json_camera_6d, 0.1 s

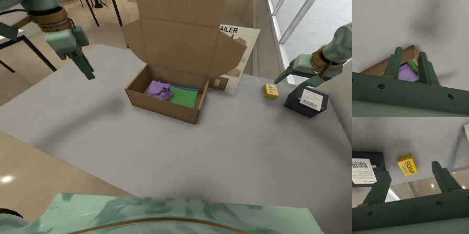R 455 -136 469, 13 25 96, -93 -31 21, 75. L -279 -146 378, 1 56 83, -45 -74 50, 30. Base. Head 3 56. Camera 476, 0 -56 -83
{"right": {"position": [0.455, -0.136, 0.469], "rotation": [-0.350, 0.918, -0.187, -0.927, -0.312, 0.206], "gripper": 0.075}, "left": {"position": [-0.279, -0.146, 0.378], "rotation": [-0.895, 0.374, -0.242, -0.446, -0.742, 0.501], "gripper": 0.030}, "base": [0.000, 0.000, 0.000], "head": [0.052, 0.980]}

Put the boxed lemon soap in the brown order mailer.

{"right": {"position": [0.470, -0.143, 0.498], "rotation": [-0.324, 0.930, -0.173, -0.937, -0.290, 0.194], "gripper": 0.075}, "left": {"position": [-0.279, -0.146, 0.378], "rotation": [-0.895, 0.374, -0.242, -0.446, -0.742, 0.501], "gripper": 0.030}, "base": [0.000, 0.000, 0.000], "head": [0.052, 0.979]}
